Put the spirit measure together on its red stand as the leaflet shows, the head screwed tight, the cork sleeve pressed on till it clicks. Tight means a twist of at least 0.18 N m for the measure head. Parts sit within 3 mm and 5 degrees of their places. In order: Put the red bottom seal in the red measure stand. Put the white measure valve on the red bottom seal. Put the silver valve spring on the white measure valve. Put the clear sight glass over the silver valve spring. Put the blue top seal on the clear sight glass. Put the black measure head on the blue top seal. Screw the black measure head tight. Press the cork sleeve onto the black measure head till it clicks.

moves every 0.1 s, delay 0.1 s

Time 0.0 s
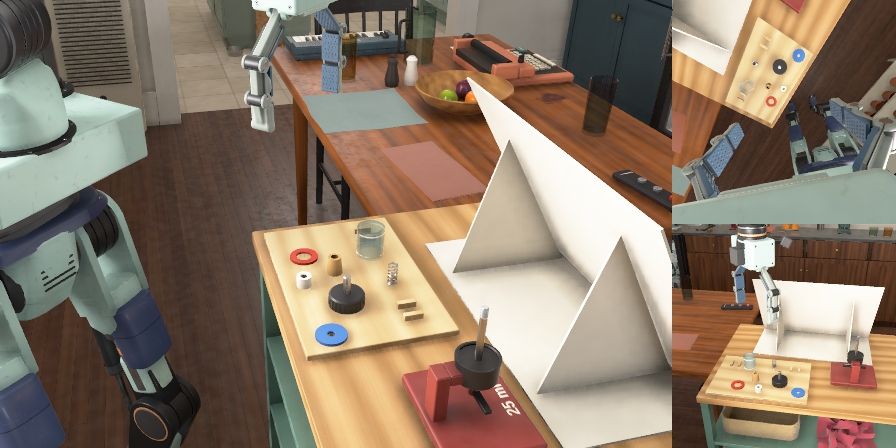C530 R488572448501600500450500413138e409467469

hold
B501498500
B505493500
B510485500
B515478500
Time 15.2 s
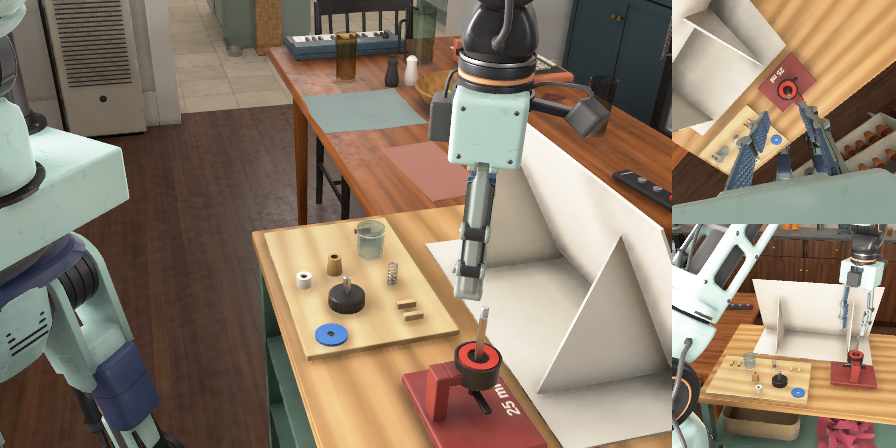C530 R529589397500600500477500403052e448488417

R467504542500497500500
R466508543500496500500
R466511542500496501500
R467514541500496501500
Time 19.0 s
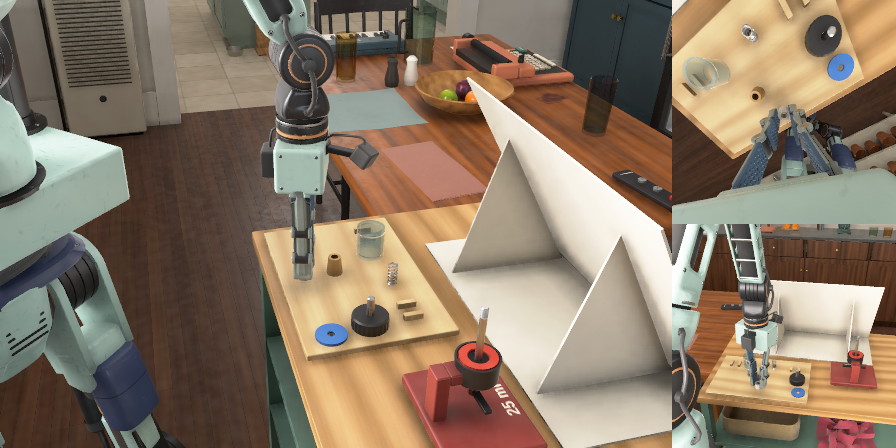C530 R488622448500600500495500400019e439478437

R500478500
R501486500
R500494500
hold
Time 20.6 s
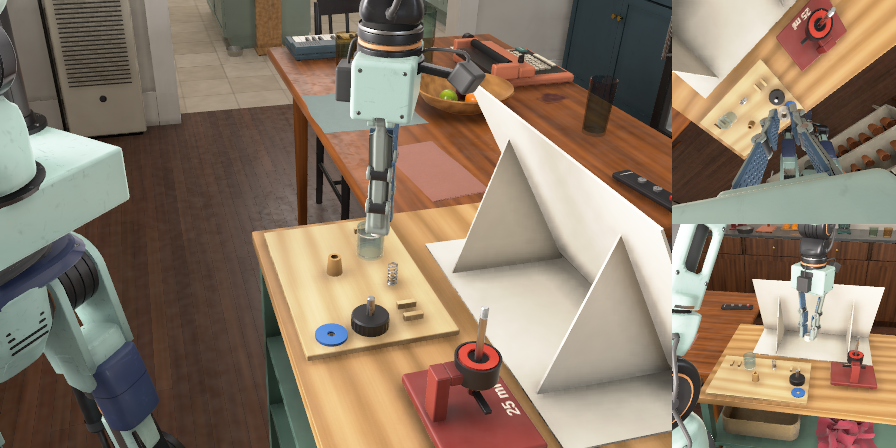C530 R516587413500600501478501402019e438479424

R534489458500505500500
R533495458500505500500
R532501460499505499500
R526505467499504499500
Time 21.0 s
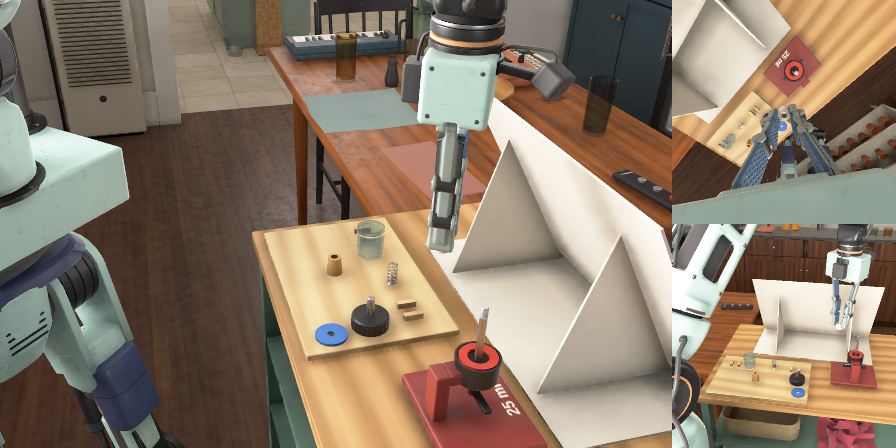C530 R529584397499600501471501404019e450489416

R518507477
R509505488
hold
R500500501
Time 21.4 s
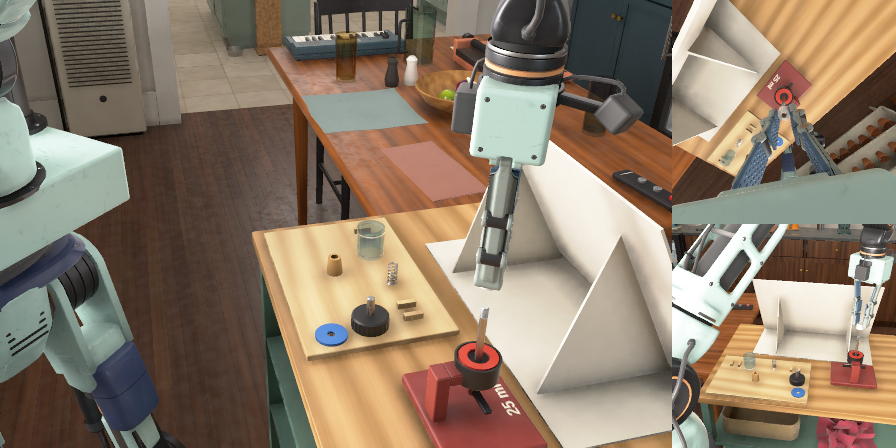C530 R536587389500600500469500405019e454495413

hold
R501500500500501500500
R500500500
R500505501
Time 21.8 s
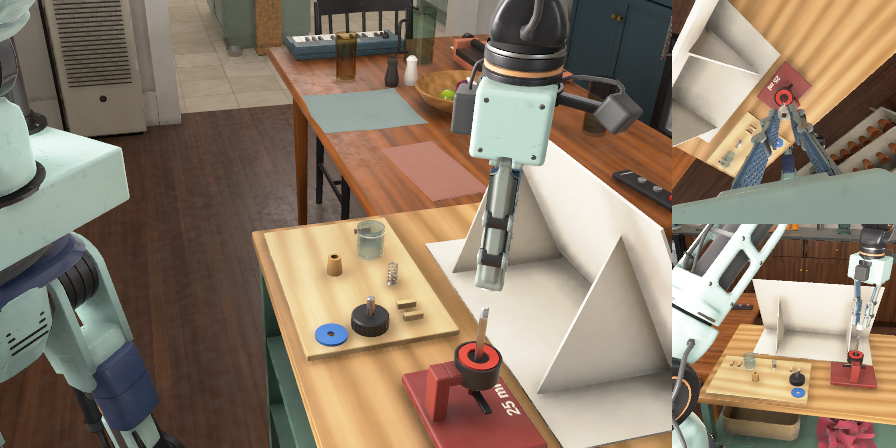C530 R536587389500600500468500405019e454495413

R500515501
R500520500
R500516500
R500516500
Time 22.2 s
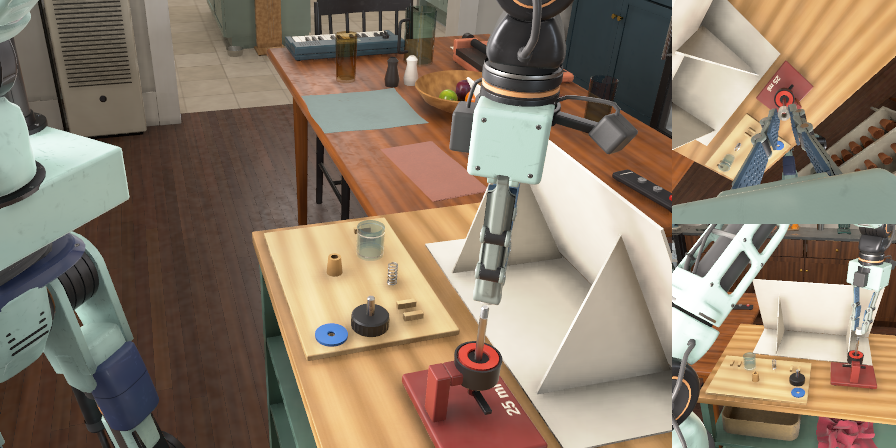C530 R536593389500600500468500405019e456496413

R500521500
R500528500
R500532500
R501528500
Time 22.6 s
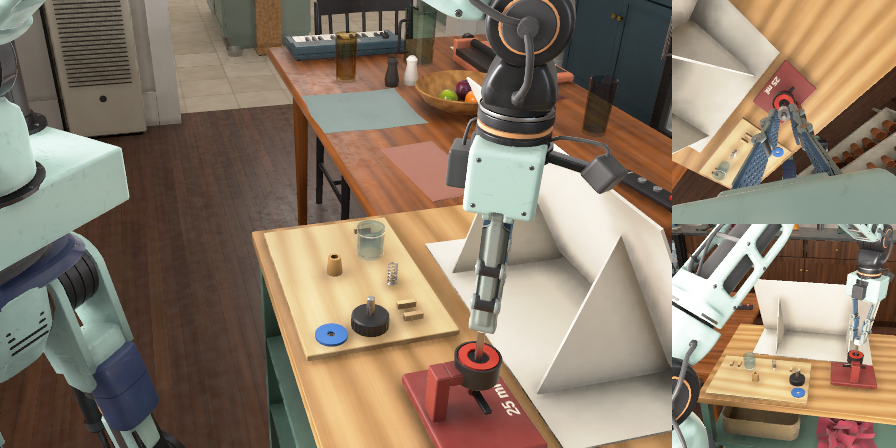C530 R536605389500600500468500405019e458500412

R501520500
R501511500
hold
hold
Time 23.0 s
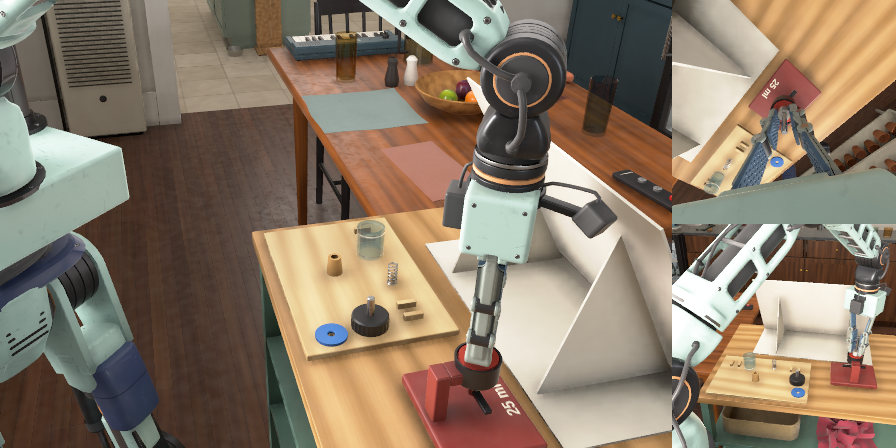C530 R536610389500600500468500405019e460502411

R500502500500500500515
hold
hold
hold
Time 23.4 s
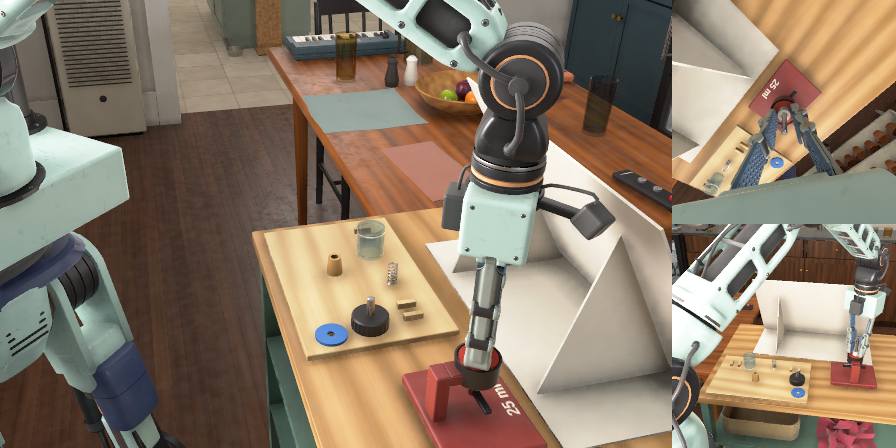C530 R536611389500600500468500405034e460502411

hold
hold
hold
R500487500
R500474500
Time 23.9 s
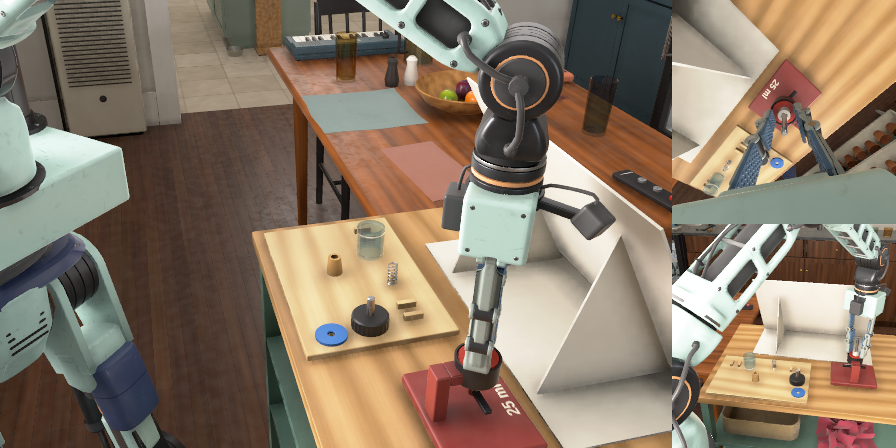C530 R536610389500600500468500405034e459501411

R500461500
R499456502
R496463514
R493476528
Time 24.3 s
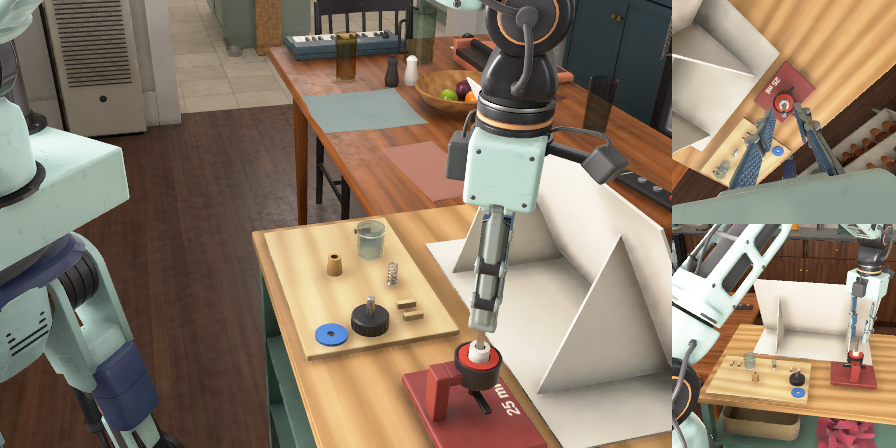C530 R535592391501600500468500405034e454494414

R489490541
R487500549
R486508551
R486513552
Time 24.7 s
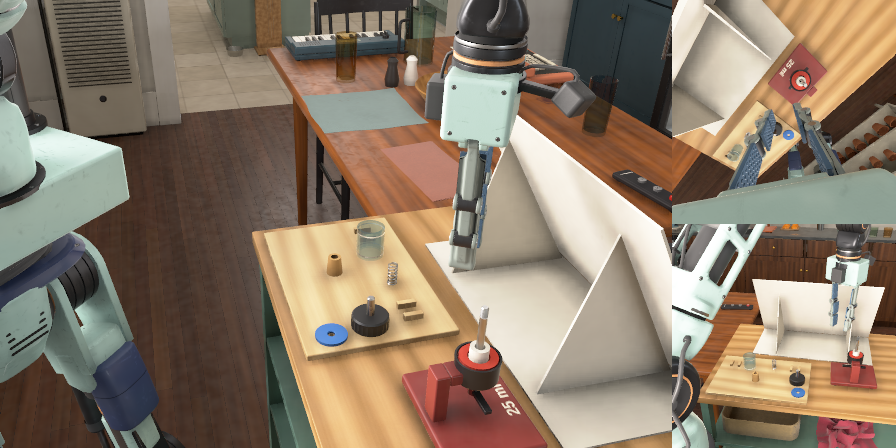C530 R530590411500600500468500405034e449487423

R487517550
R487520548
R487523546
R487527546
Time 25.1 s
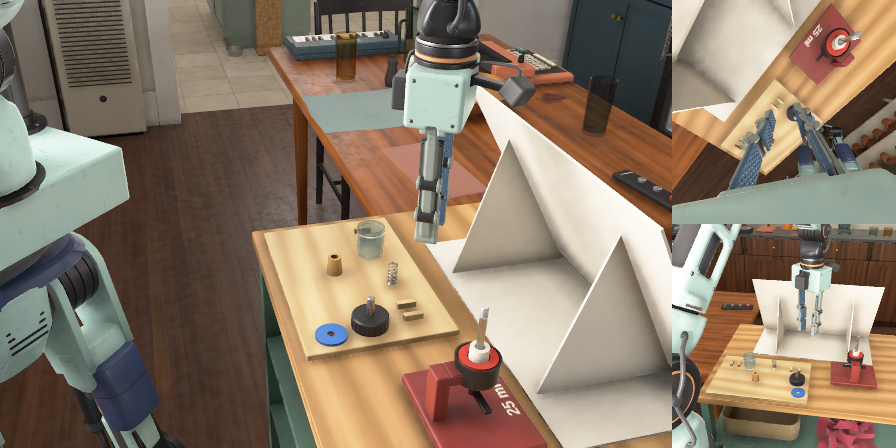C530 R525598430500600500468500405034e448485432

R489532542
R490534537
R493530526
R496524516
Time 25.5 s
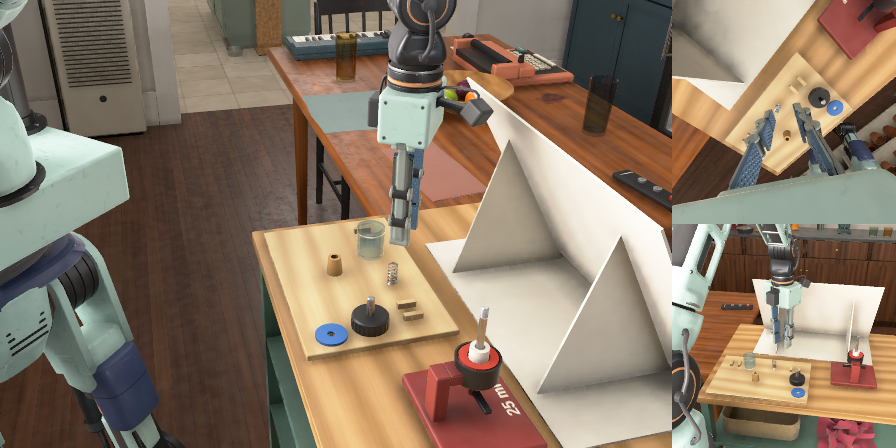C530 R520613449500600500468500405034e452488439

R498513507
R499504502500501500500
R500499500
hold
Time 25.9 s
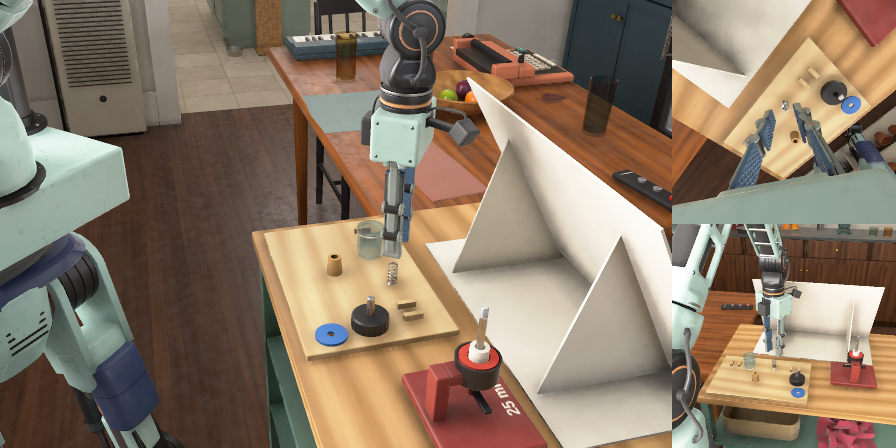C530 R519617451500600500468500405034e453489440

R500501500501500500496
R499507500
R498514499
R498520499
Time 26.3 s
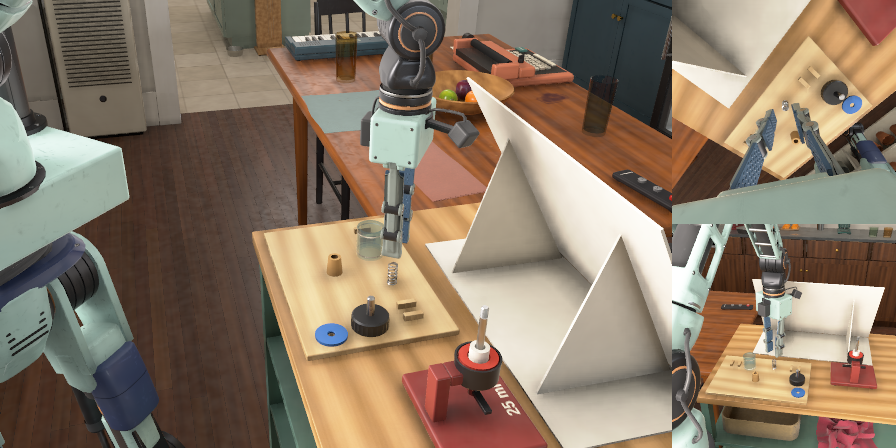C530 R519619451500600501467501405030e454490439

R499522500
R500517500
R500510500
R500504500
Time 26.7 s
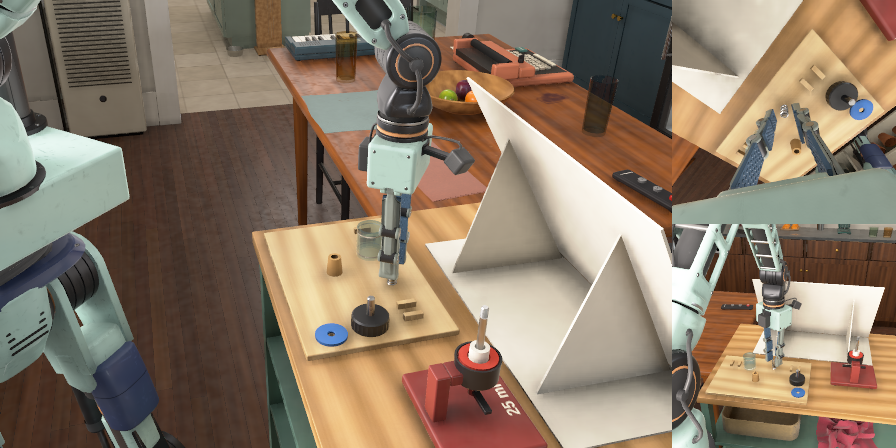C530 R519627451500600500468500405030e458494440

R499502500
hold
hold
R500500500500500500479
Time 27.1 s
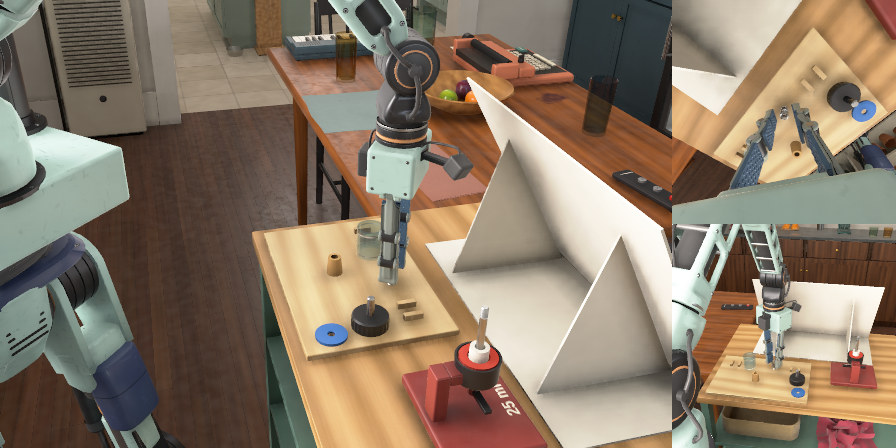C530 R518627451500600500468500405030e458494440

hold
hold
hold
hold
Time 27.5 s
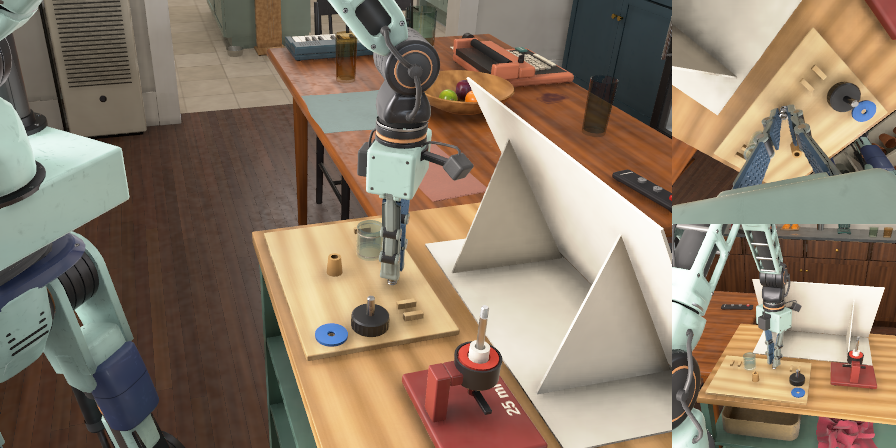C530 R518627451500600500468500405013e458494440

hold
R500498500500500500495
R500492500
R500484500
R500477500
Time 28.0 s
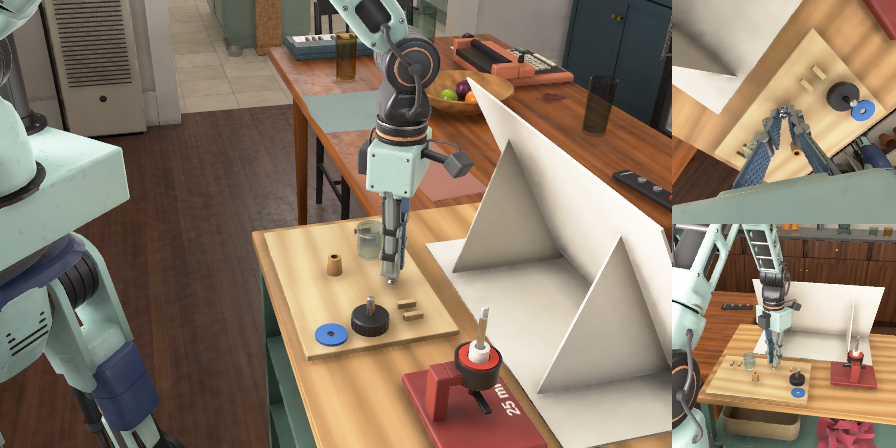C530 R518625451500600500468500405013e456492440

R500473500
R500474500
R500478500
R501487500
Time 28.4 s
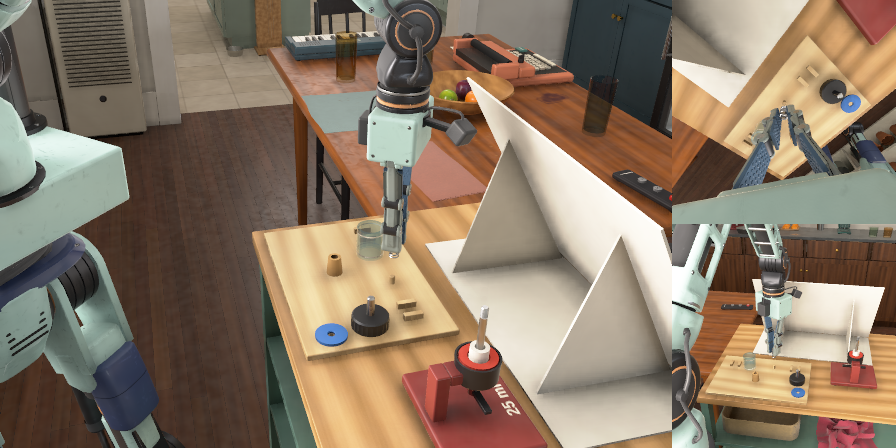C530 R518613451500600500468501405013e451487439

hold
hold
hold
R502490492
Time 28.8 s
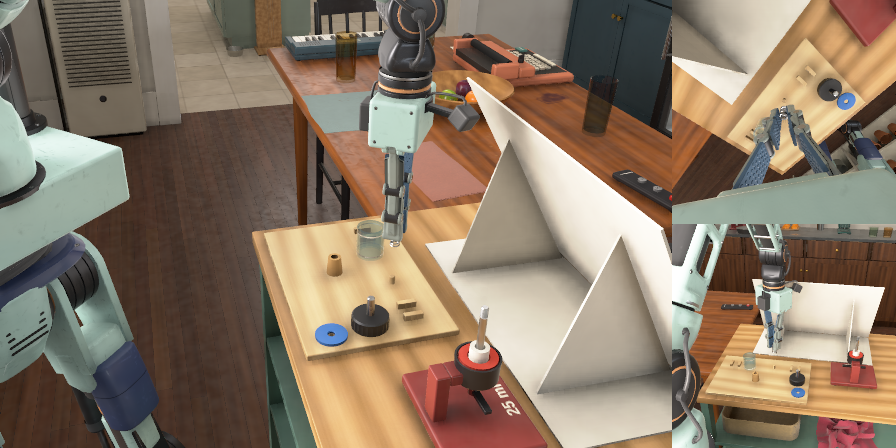C530 R518612450500600500468500405013e451487439

R504479483
R507471472
R510468464500499500500
R512467458
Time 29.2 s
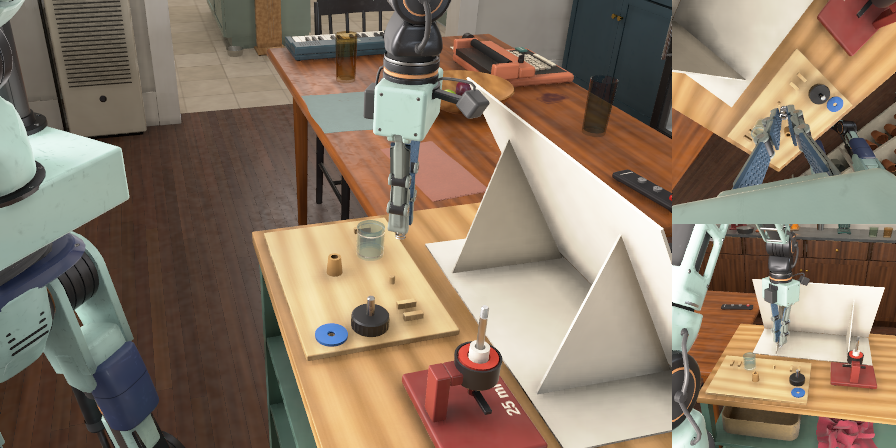C530 R521602441500600500468500405013e447484434

R512470456
R513472453
R514475452
R514480451
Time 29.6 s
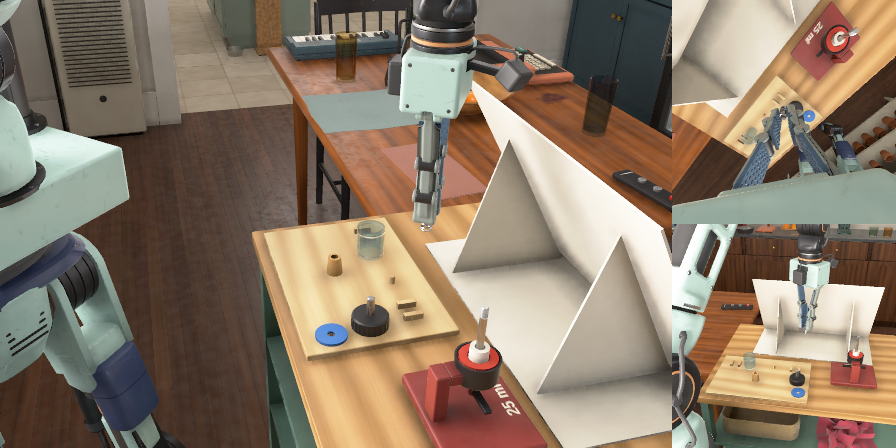C530 R526589421500600501468501405013e446484426

R514484450
R515490448
R514497450
R511504460
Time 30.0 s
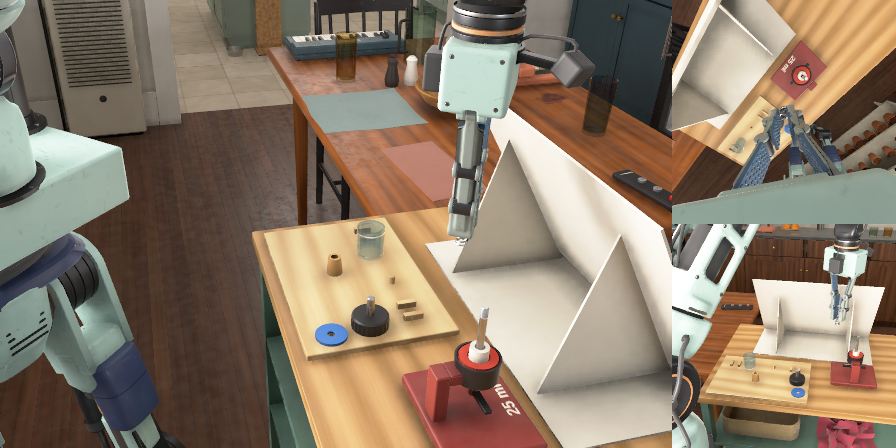C530 R533583396500600501468501405013e451490417

R508507473
R505505486
hold
hold
